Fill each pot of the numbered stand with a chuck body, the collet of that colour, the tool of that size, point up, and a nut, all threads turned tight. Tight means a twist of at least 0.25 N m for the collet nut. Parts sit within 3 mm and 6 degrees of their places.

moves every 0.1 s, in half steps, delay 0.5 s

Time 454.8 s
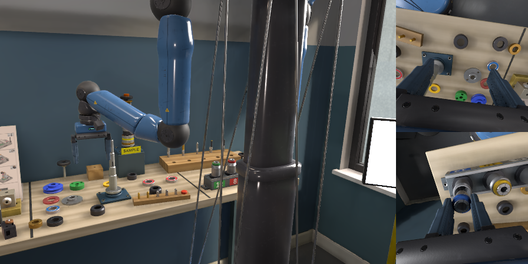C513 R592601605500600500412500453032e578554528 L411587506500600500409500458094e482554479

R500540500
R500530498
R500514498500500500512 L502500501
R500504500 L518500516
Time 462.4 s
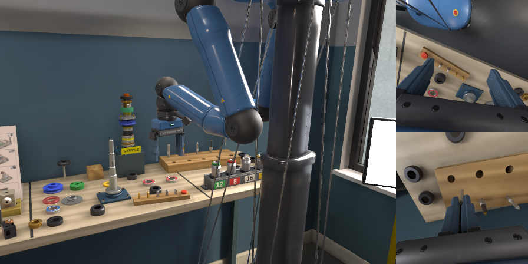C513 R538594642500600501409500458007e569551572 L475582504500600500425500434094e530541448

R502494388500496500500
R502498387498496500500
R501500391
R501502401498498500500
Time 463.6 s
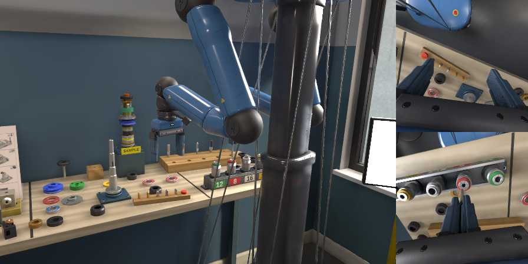C513 R539590578501600500411501453007e604548535 L475582504500600500425500434094e530541448

R500502498
R498506499
R498510500
R500514500
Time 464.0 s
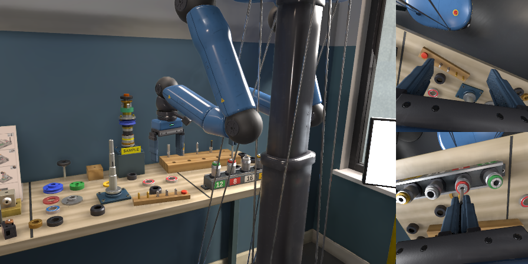C513 R539590577500600500412500453007e606547536 L475582504500600500425500434094e530541448

hold
R500504500500500502500
R500500500
hold
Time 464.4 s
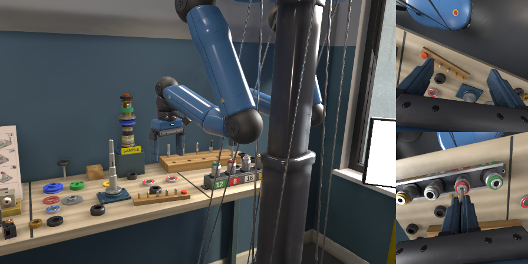C513 R539591577500600500412500453007e606547536 L475582504500600500425500434094e530541448

R500502500
R500522500
R500544500
R500554500
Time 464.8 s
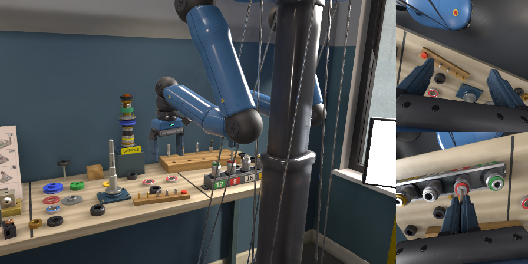C513 R539593577500600500412500453007e606547535 L475582504500600500425500434094e530541448

R500552500
R500534500
R500516500500500500517
hold
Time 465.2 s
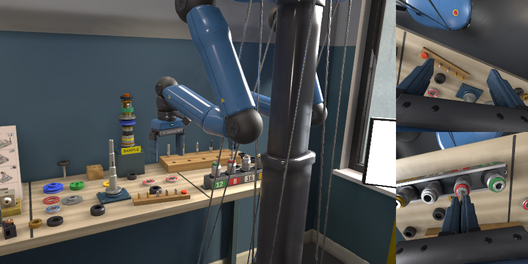C513 R539596577500600500412500453007e607547535 L475582504500600500425500434094e530541448

hold
hold
hold
hold
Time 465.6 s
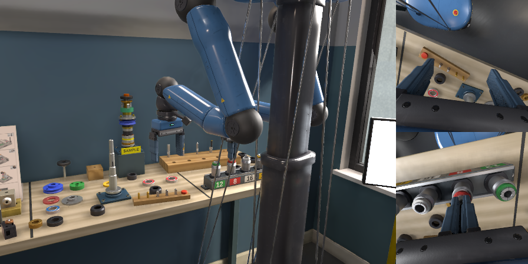C513 R539606577500600500412500453007e607547535 L475582504500600500425500434094e530541448

R500496500
R500480500
R500462500
R500446500
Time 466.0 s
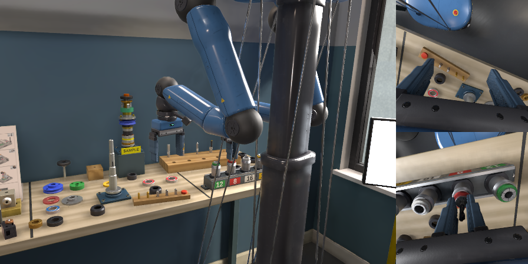C513 R539606577500600500412500453024e607547535 L475582504500600500425500434094e530541448

R499440504500500500510
R493458524500502500500
R487482550
R481496576500502498500
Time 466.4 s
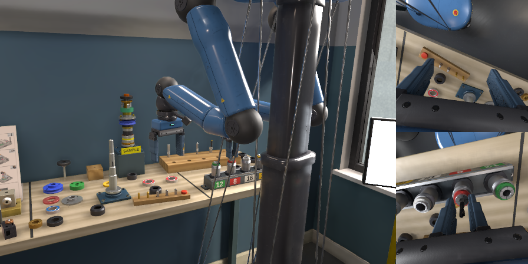C513 R539603577500600500412500453024e607547535 L475582504500600500425500434094e530541448

R477500594
R477500600500504500500
R477502600
R476504598502504500500
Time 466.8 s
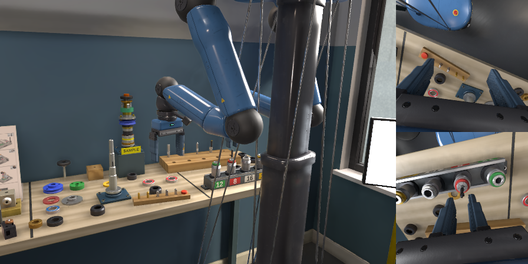C513 R538593580499600500411500453028e604548535 L475582504500600500425500434094e530541448

R478504598
R478506598500502500500
R476508598500504500500
R476512598
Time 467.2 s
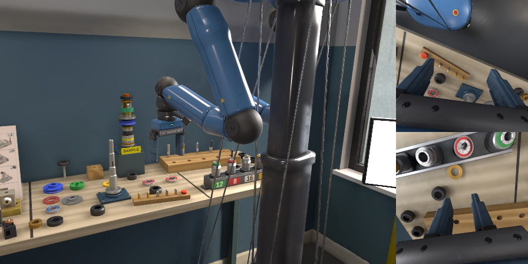C513 R533593601500600500410499456034e588552542 L475582504500600500425500434094e530541448

R476514598502502500500
R476518598502504500500
R479522593
R482526578
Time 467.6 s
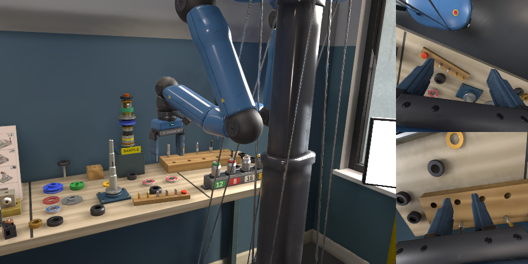C513 R528594622500600499410499457034e575553557 L475582504500600500425500434094e530541448

R484528561502502501500
R490524537
R497516513
R499508502
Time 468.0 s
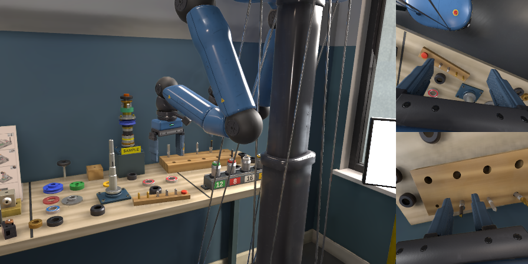C513 R523598644500600499408500460034e564550574 L475582504500600500425500434094e530541448

hold
hold
hold
R500514500
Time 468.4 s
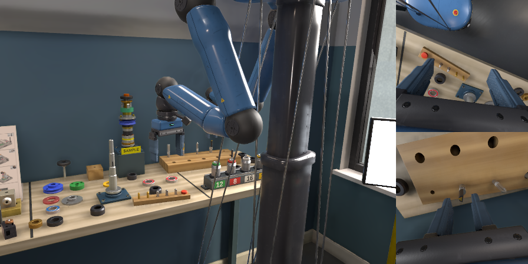C513 R520604656500600500408500461034e559545586 L475582504500600500425500434094e530541448

R500532498
R500548498
R500554500
R500544500
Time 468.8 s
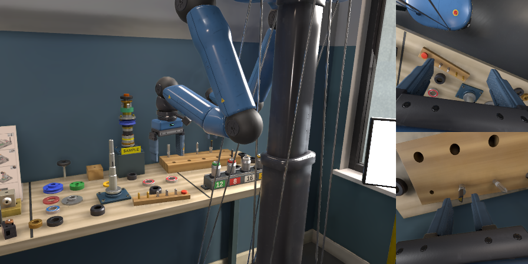C513 R520604656500600500408500461034e559545586 L475582504500600500425500434094e530541448

R500528500500500500466
R500514500
hold
hold
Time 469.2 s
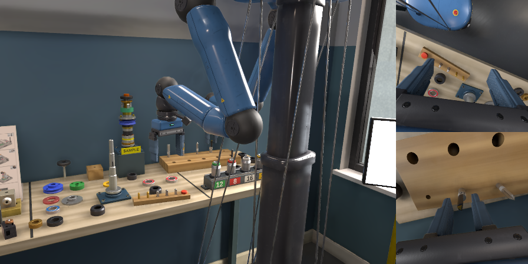C513 R520612656500600500408500461034e559545586 L475582504500600500425500434094e530541448

hold
hold
hold
hold
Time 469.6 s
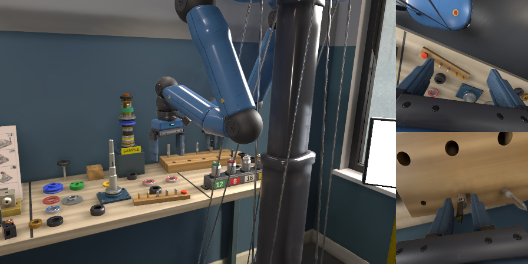C513 R520618656500600500408500461024e558545587 L475582504500600500425500434094e530541448

R500484498
R500466498
R500450500
R502442500
R506444490
R512448474
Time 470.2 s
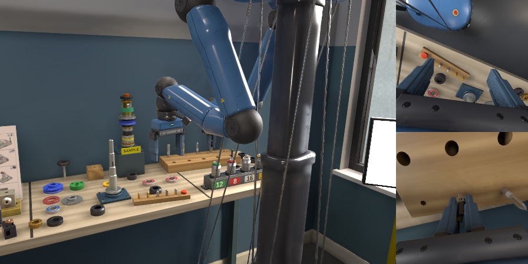C513 R520618656500600500408500461015e558545587 L475582504500600500425500434094e530541448

R525450451500498500500
R537452431500496500500
R542462418
R545470413498496499500
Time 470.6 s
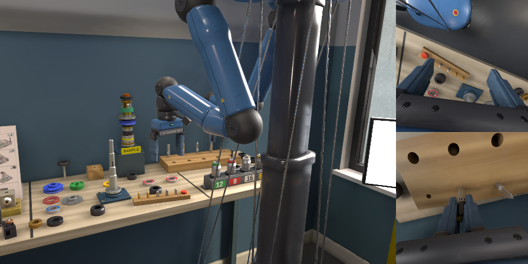C513 R520608656500600500408500461015e559545586 L475582504500600500425500434094e530541448

R545476411
R545480413500498500500
R547486413500496500500
R547488411
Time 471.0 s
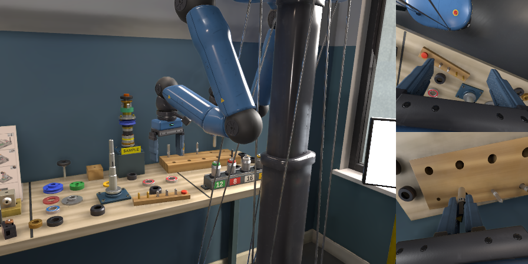C513 R525597646500600501409500459015e564550576 L475582504500600500425500434094e530541448

R547490411498496500500
R547492411
R546496409500498498500
R545498411500496498500
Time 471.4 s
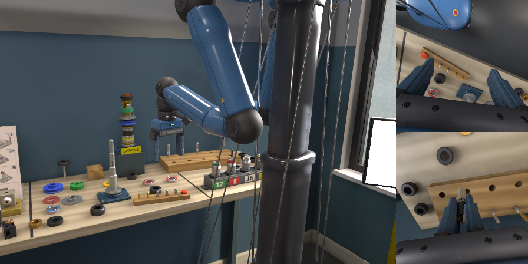C513 R535591627500600501409500457015e574553560 L475582504500600500425500434094e530541448

R541500420
R536502434498498500500
R524504455
R512506474500498500500
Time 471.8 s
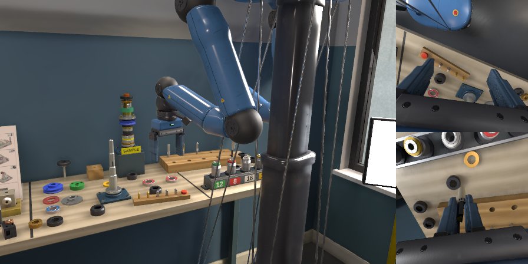C513 R546589607499600500411499455015e585552541 L475582504500600500425500434094e530541448

R506502490
R501500498
hold
hold
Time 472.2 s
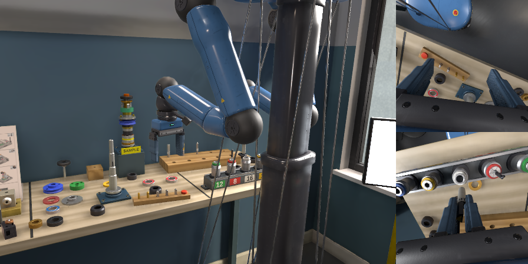C513 R555589590500600500412500453015e596547523 L475582504500600500425500434094e530541448

R500502500
R500506500
R500512498
R500514498
